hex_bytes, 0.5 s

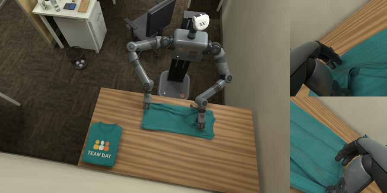R 26 1519 594, -5 97 -25, -17 -26 -95, 58, tips 17 10 123, 27 84 125, 6 84 125, -16 84 121. L 477 1520 411, 1 97 -26, -3 26 97, 57, tips 17 -10 124, 27 -83 125, 6 -84 125, -16 -83 121. Base. Camera 1557, 0 91 41, 100 0 0

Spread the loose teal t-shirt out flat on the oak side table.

80791986B8008008006668017FF80D80080080080080080080080080080A69E86E800800800682800800800800800800800800800800800800800800800
